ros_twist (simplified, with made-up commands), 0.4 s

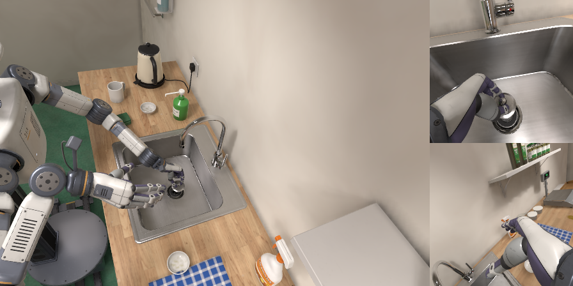R 472 -334 1387, 72 48 -50, 59 -80 8, 96, tips 15 -12 123, 21 106 124, 4 106 125, -13 107 122, -28 104 102. L 644 -32 804, 15 -46 -88, -95 -30 0, 7, tips 15 -32 124, 15 -62 125, 7 -45 62, -10 -43 56, -22 -42 51. Base. Camera 454 -742 2032, 28 58 -76, 95 -27 14

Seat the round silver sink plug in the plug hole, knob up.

right_twist: {linear: {x: 0.000, y: 0.000, z: 0.000}, angular: {x: 0.00, y: 0.00, z: 0.00}}
right_gripper: {position: 0.096}
right_thumb: {thumb_x: 0.000, thumb_y: 0.000, thumb_z: 0.000}
right_index: {index_x: 0.000, index_y: 0.000, index_z: 0.000}
right_middle: {middle_x: 0.000, middle_y: 0.000, middle_z: 0.000}
right_ring: {ring_x: 0.000, ring_y: 0.000, ring_z: 0.000}
right_little: {little_x: 0.000, little_y: 0.000, little_z: 0.000}
left_twist: {linear: {x: -0.025, y: -0.011, z: -0.086}, angular: {x: 0.00, y: 0.00, z: 0.00}}
left_gripper: {position: 0.000}
left_thumb: {thumb_x: 0.000, thumb_y: 0.000, thumb_z: 0.000}
left_index: {index_x: 0.000, index_y: 0.000, index_z: 0.000}
left_middle: {middle_x: 0.000, middle_y: 0.000, middle_z: 0.000}
left_ring: {ring_x: 0.000, ring_y: 0.000, ring_z: 0.000}
left_little: {little_x: 0.000, little_y: 0.000, little_z: 0.000}
cmd_vel: {linear: {x: 0.000, y: 0.000}, angular: {z: 0.000}}
